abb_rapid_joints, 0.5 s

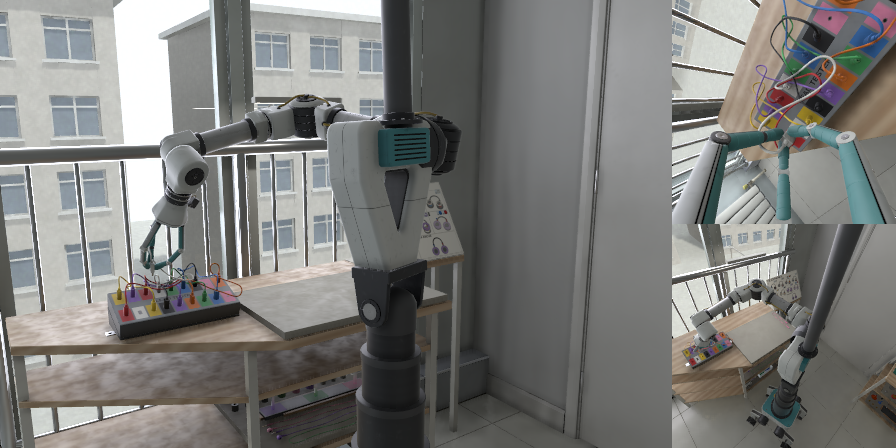R joints 104 5 -107 83 -109 66 98, 633 151 181, 53 7 -85, -83 23 -50, 6, tips 0 -7 198, 10 6 199, -8 4 199. Torso joints 344. Base. Camera -627 870 533, 65 -74 -18, -75 -66 -1
MoveAbsJ [104.1,4.6,-106.8,83.1,-108.8,66.3,98.1], vmax, fine, tool0;
g_MoveTo 5.6;
Set_thumb [0.0,-6.5,198.1];
Set_index [10.4,6.0,199.5];
Set_middle [-8.1,4.2,198.9];
Set_torso [344.2];
Set_base [0.0,0.0,0.0];

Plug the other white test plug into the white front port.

MoveAbsJ [97.2,0.1,-109.8,77.7,-116.4,60.4,102.3], vmax, fine, tool0;
g_MoveTo 0.0;
Set_thumb [0.0,0.2,196.1];
Set_index [-2.6,-1.3,194.4];
Set_middle [2.9,-1.9,194.7];
Set_base [0.1,0.0,0.0];
